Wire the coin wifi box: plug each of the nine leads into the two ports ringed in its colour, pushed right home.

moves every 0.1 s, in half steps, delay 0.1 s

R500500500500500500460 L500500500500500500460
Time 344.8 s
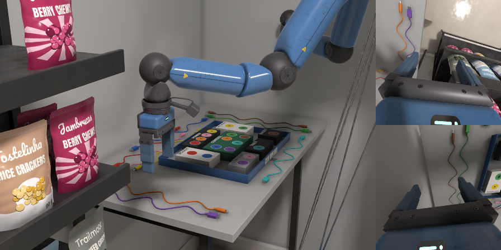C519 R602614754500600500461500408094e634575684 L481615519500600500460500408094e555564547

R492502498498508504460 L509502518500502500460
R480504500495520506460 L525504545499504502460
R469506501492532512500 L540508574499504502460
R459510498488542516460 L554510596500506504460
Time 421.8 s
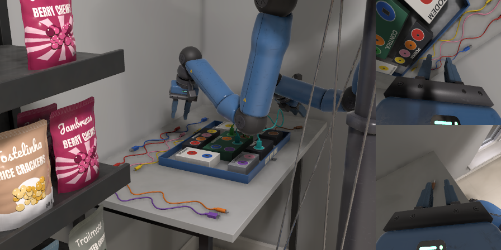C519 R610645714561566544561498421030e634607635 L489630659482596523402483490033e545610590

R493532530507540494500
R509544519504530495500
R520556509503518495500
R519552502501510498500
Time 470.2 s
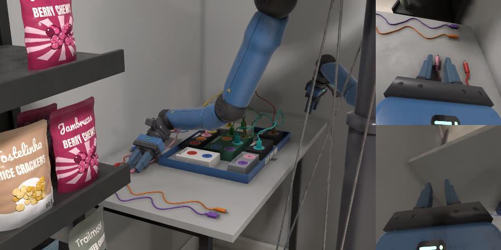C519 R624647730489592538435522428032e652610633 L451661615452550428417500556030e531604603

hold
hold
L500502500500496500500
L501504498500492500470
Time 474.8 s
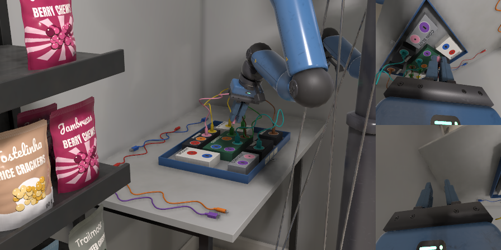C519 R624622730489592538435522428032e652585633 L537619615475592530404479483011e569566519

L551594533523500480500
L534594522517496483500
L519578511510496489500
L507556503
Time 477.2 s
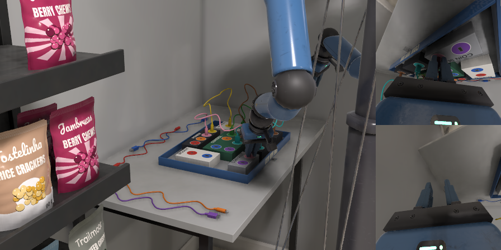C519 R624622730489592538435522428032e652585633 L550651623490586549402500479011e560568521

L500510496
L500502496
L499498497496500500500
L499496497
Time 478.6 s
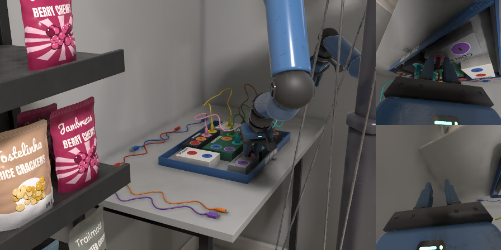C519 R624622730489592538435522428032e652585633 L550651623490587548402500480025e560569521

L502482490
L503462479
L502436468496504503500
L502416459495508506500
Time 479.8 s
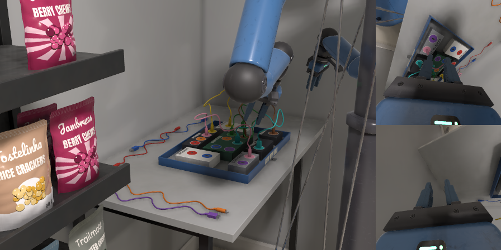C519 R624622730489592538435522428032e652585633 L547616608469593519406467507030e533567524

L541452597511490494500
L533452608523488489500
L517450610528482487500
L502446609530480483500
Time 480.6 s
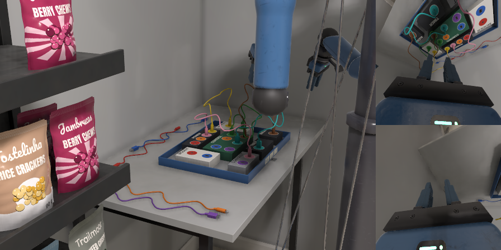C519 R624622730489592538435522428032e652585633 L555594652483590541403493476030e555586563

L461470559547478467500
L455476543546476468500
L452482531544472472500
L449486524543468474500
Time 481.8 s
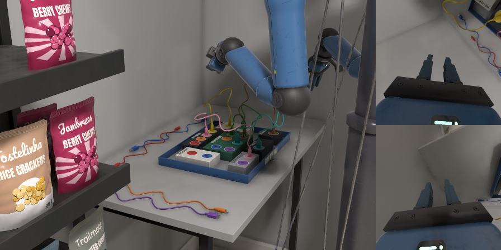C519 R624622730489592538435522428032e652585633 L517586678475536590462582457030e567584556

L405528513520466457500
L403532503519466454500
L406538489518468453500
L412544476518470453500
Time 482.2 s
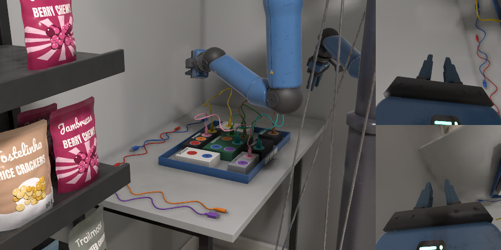C519 R624622730489592538435522428032e652585633 L495592681463531588502594467030e564586566

L415548464519470454500
L417550455519470454500
L423554442519468454500
L425554434520468457500
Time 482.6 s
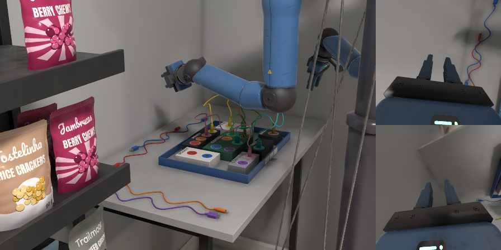C519 R624622730489592538435522428032e652585633 L476602674455534583542590486030e561586572

L429556425522466457500
L433558418522464457500
L437560413522464462500
L441560410521462464500
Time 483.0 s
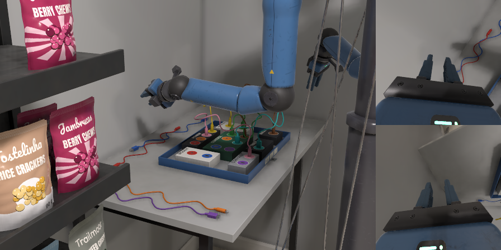C519 R624622730489592538435522428032e652585633 L460614658447537576569570515030e560587574

L442560407521462466500
L445560406522462468500
L448560405521462470500
L451562402521460470500
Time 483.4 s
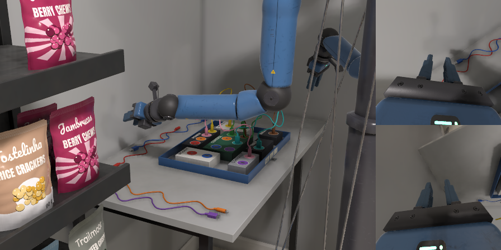C519 R624622730489592538435522428032e652585633 L446628637436540566576545547030e558587575

L452562400522460473500
L455560404521462474500
L458556405519462474500
L462552411517464477500
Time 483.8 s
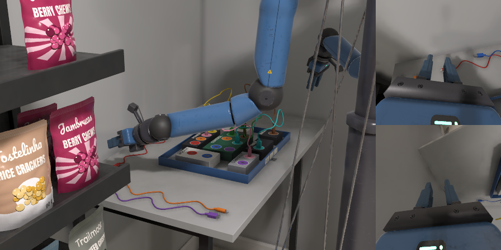C519 R624622730489592538435522428032e652585633 L435641615428544553565518573030e552587576

L471542426513470482500
L479530446510478487500
L489516471505488494500
hold
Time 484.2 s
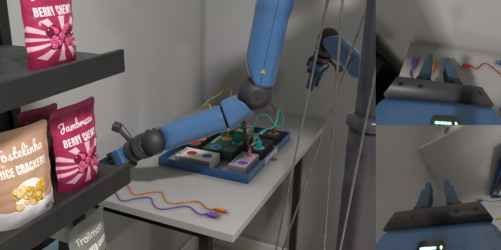C519 R624622730489592538435522428032e652585633 L429651599424549542548500588030e545586576

hold
hold
hold
L497512501
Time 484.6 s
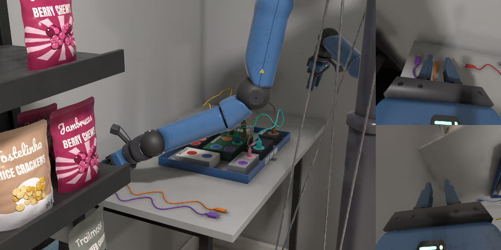C519 R624622730489592538435522428032e652585633 L428652598423550541547500588030e544586576

L495524502500502500500
L494532504500504500500
L494534504
L495530502
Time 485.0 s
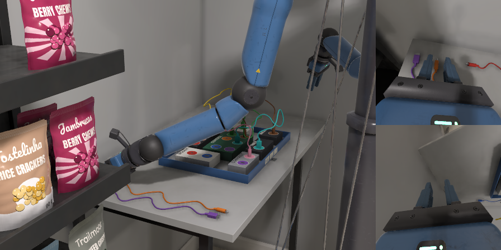C519 R624622730489592538435522428032e652585633 L427656598424550542548500588030e540585575

L497522501
L500514500
L503508499
hold
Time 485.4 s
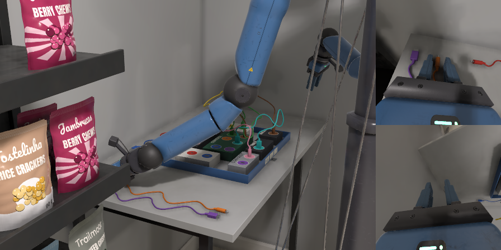C519 R624622730489592538435522428032e652585633 L427661599424549542548500588029e535584575

hold
hold
L502504501499500497470
hold
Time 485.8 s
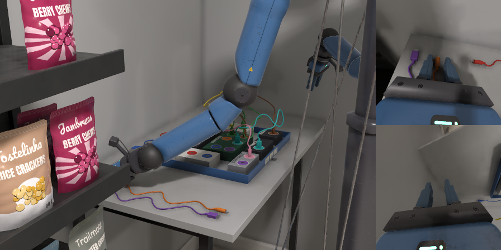C519 R624622730489592538435522428032e652585633 L427661599424549542548500587029e535584575

hold
hold
hold
L502504501500502500500
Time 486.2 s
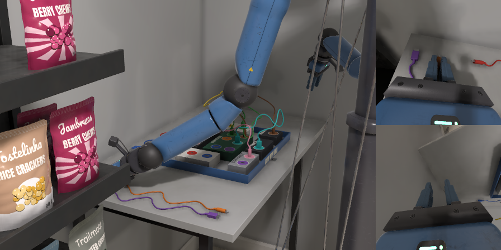C519 R624622730489592538435522427032e652585633 L427661598424550542548500588011e535584575

hold
hold
hold
hold
L503492504497502501500
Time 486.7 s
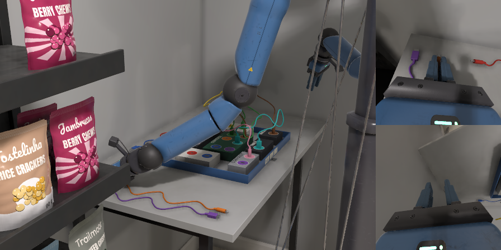C519 R624622730489592538435522428032e652585633 L427661598424549542549500587010e535584575

L505478504493508506500
L507464508489520515500
L515460511484530524500
L521464516479536530500
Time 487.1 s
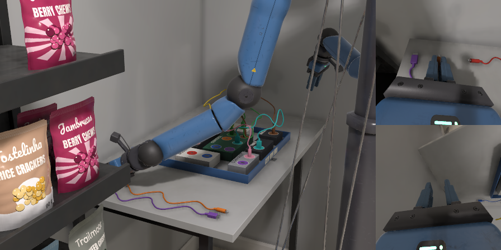C519 R624622730489592538435522428032e652585633 L428657600425548546555507583010e538585575

L525472518476540533500
L528478520474540532500
L535484523472540531500
L538488522473540534500
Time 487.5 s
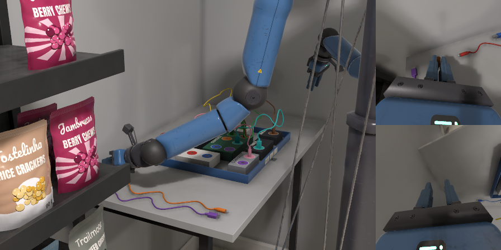C519 R624622730489592538435522428032e652585633 L433651603430540559571536560010e542586575

L536492521475540535500
L538494522475540535500
L538496522475540535500
L537498524478540534500
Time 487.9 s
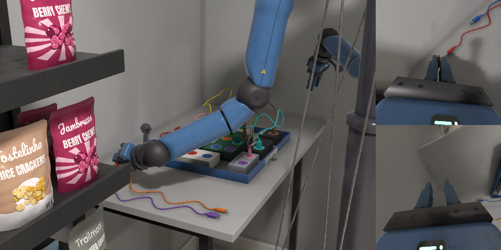C519 R624622730489592538435522428032e652585633 L442649609440536571571565527010e545586574

L536498526478542534500
L536494526479542536500
L536492526482540538500
L538490527485542537500
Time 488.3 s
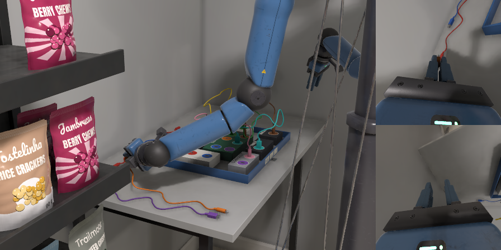C519 R624622730489592538435522428032e652585633 L450648614455535582554584494010e544586574

L536488528485542537500
L533486529487542538500
L535486530487542538500
L533486529489542537500
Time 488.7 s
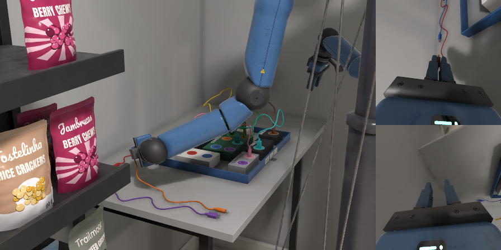C519 R624622730489592538435522428032e652585633 L457646620470535589526593473010e543586575

L533486529489544537500
L530484530491544538500
L530484530492544536500
L532482531493546534500
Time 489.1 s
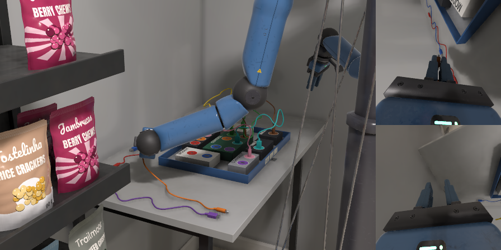C519 R624622730489592538435522428032e652585633 L465642627492537593482591462010e541585575

L532480531495546535500
L530476530496546536500
L530472530496546536500
L531466532497546534500
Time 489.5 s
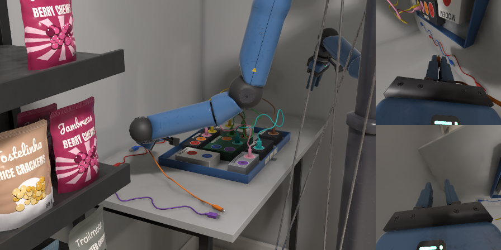C519 R624622730489592538435522428032e652585633 L472638634514542590446579471010e539585577

L532460535501548531500
L531452537503548530500
L530446539505548531500
L534446540505548531500
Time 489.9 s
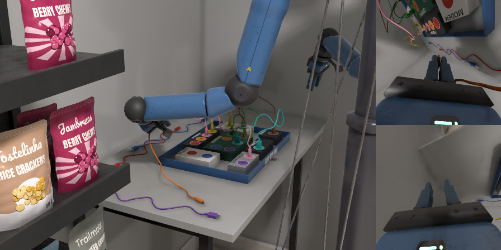C519 R624622730489592538435522428032e652585633 L479629642534549581421562496010e536584580

L537448539503548530500
L540454541504550529500
L545464545504550529500
L549476547504550529500
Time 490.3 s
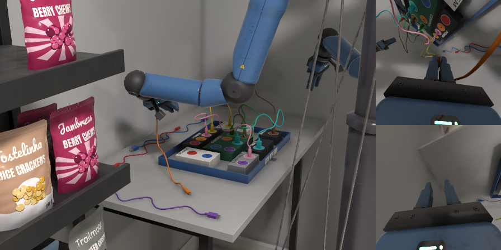C519 R624622730489592538435522428032e652585633 L486619650547556568413543525010e534583584

L553486547504550529500
L554504545504548529500
L550518544503548530500
L544540534502550528500
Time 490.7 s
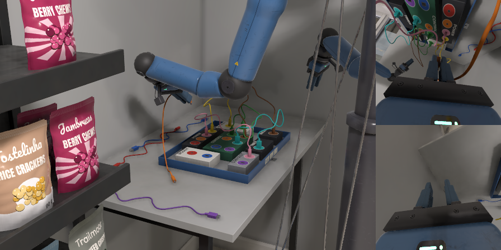C519 R624622730489592538435522428032e652585633 L499615661557567547425521562010e533582591

L535560523501550527500
L524570514501550527500
L513576506502550528500
L504576500501546525500
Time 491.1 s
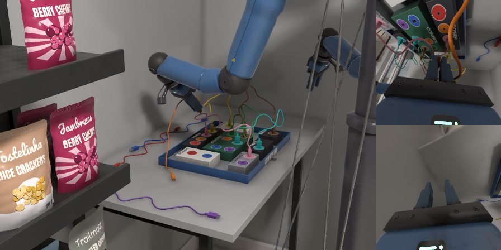C519 R624622730489592538435522428032e652585633 L507628667556579525452506587010e533581598

L501570498501540522500
L501560498500524513500
L500546500502508505500
L498524499
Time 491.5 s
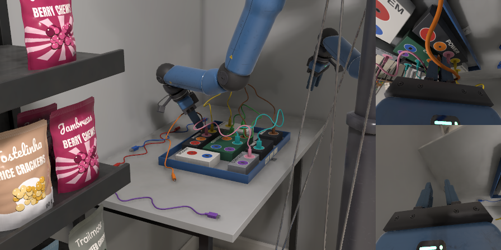C519 R624622730489592538435522428032e652585633 L508644667549587510479501598010e532579603

hold
L501500498500500500500
hold
hold
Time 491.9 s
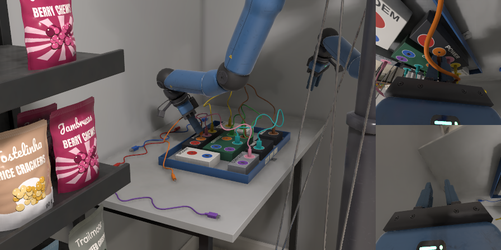C519 R624622730489592538435522428032e652585633 L508647667548587511479500598010e532579603

hold
L497504501
L495510502
L495512502499500502500
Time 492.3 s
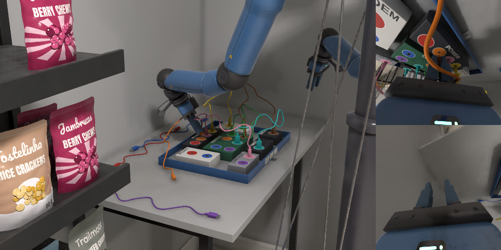C519 R624622730489592538435522428032e652585633 L508647667548587510479500598010e532579603

L497512501
L500512500
L500512500
L500510500
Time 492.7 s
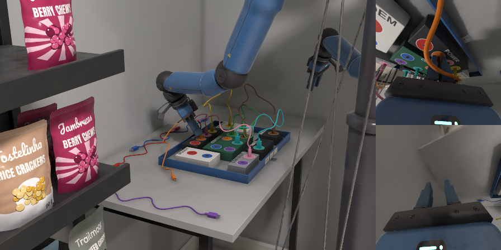C519 R624622730489592538435522428032e652585633 L507650667548587510480500598010e531578604

hold
hold
L499514502
L499520502498498504500
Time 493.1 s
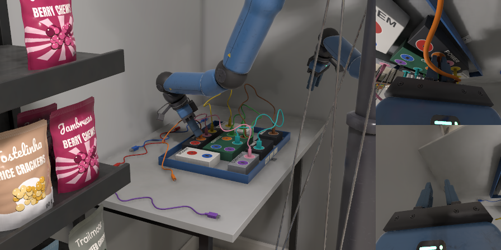C519 R624622730489592538435522428032e652585633 L507650667548587510480500598010e531578604

L499522502
L499518502
L497520501
L499518502
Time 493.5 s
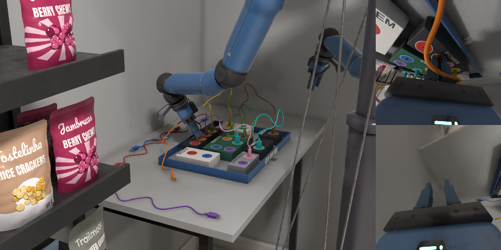C519 R624622730489592538435522428032e652585633 L507651667548587510479500598010e530577605

L499510502
L500502500
L502498501
L501496503500500500500
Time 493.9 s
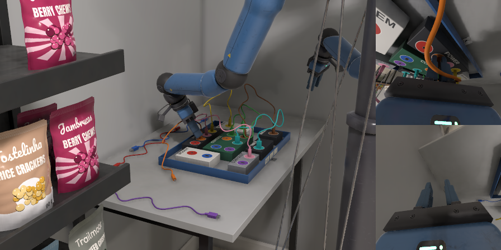C519 R624622730489592538435522428032e652585633 L507651667548587510479501598010e531578604

hold
L499494502
hold
hold
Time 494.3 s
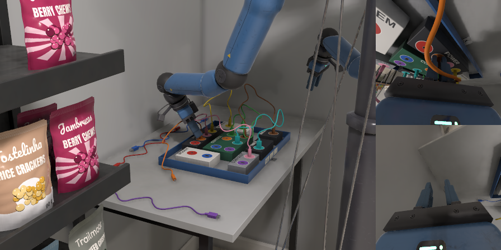C519 R624622730489592538435522428032e652585633 L507651667547588509479501598010e531578604

L500498500
L502502501502500501515
hold
hold
hold
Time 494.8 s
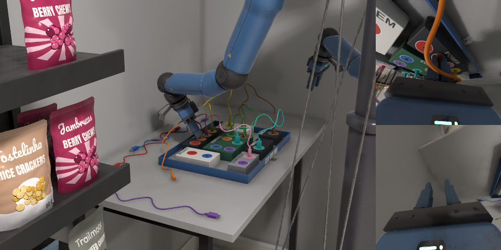C519 R624622730489592538435522428032e652585633 L507651667547588510479500598010e531578604

hold
L501502498
L499498497
L491484496498500499500
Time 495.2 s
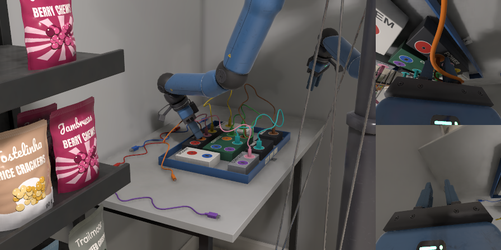C519 R624622730489592538435522428032e652585633 L508652667547588510479500598025e531578604

L482466496
L470444493499496502500
L460424486498490504500
L456412475495474506500
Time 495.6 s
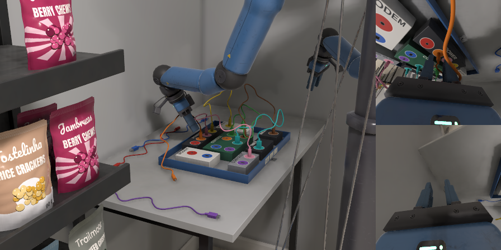C519 R624622730489592538435522428032e652585633 L504644666547588510478501598025e530578603

L455408468493458510500
L450426461490454513500
L440450454487454514505
L428486442480456510500
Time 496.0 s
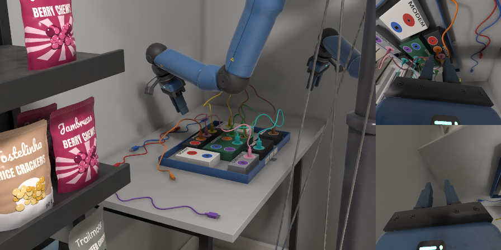C519 R624622730489592538435522428032e652585633 L491624658534593517449503586025e532580598

L420516429472460507500
L423532424467462504500
L432536419463460503500
L440532416462460502500
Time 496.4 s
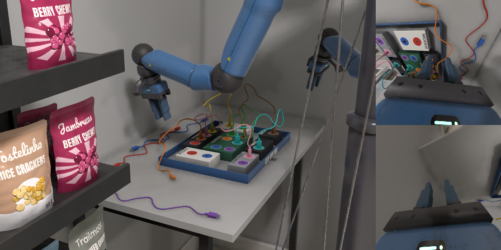C519 R624622730489592538435522428032e652585633 L475628643526597505424517563030e527579596

L447528415460460501500
L451524415460460501500
L455522413460462501500
L458516412458462500500
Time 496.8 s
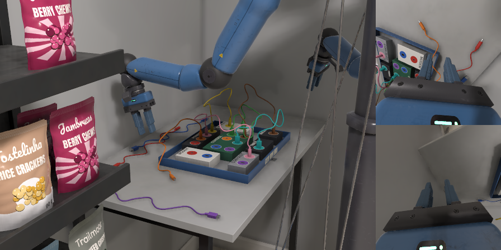C519 R624622730489592538435522428032e652585633 L464634627526596487411529535030e519576596

L460510411458462500500
L464504408460462501500
L468500408460462501500
L473496412462464502500
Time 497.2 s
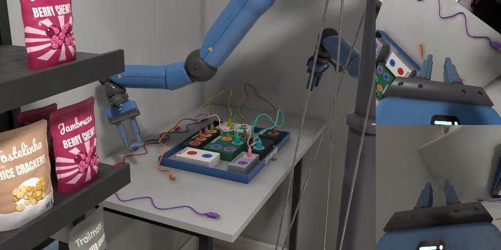C519 R624622730489592538435522428032e652585633 L455636606534588467406534496030e508570596

L477494416464466501500
L484494431472474502500
L488494450479482503500
L495496473488490501500
